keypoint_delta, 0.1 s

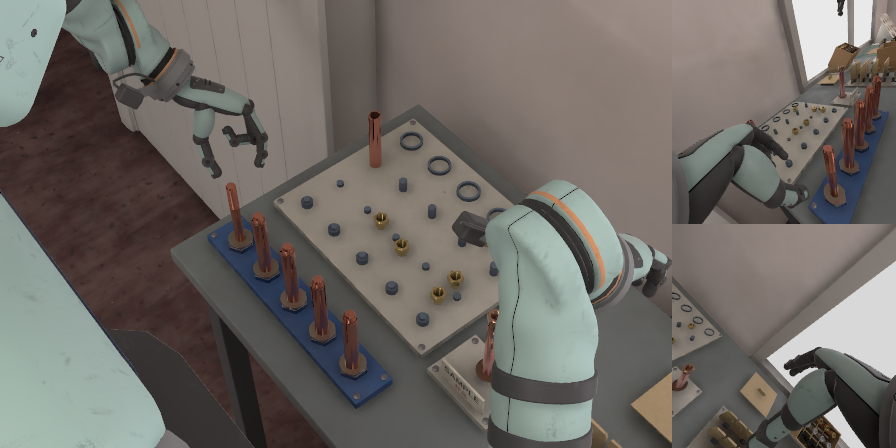R 189 729 489, 0 100 0, 80 0 60, 81, tips 13 -10 103, 18 89 104, 3 90 105. L -156 907 829, 14 89 -44, -98 4 -21, 25, tips 13 -13 105, 13 -64 105, 5 -37 60. Base. Camera 998, -3 78 63, 100 4 0

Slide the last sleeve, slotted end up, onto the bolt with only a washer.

R500500500500500499500500499t500500500 L523467517509506511506507523t499500500i500500500m500500502 B500500500
